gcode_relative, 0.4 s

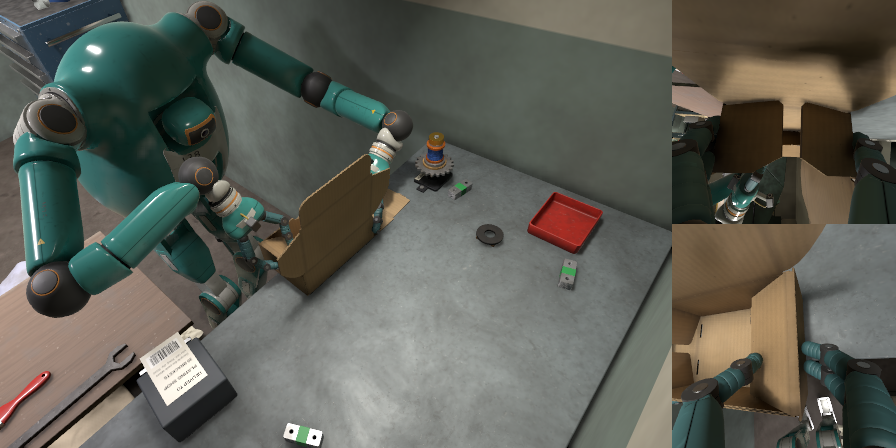R 448 -154 906, 51 11 -86, -26 -93 -27, 43, tips 0 -32 146, 12 27 147, -12 29 147. L 524 26 885, -20 -81 -55, 97 -23 0, 126, tips 0 81 142, 12 -71 145, -12 -75 145. Base. Camera 896 -593 1614, -38 57 -72, 88 46 -10

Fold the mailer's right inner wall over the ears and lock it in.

T1 G91 G1 X-4.2 Y-4.5 Z-16.3 A-17.2 B3.0 C-0.9 S33.5
T1 M100 (thumb) 0.0 -1.4 -1.7
T1 M100 (index) 0.0 -5.2 -1.1
T1 M100 (middle) 0.0 -7.3 -0.8
T2 G91 G1 X0.0 Y0.0 Z0.0 A0.0 B0.0 C0.0 S122.6
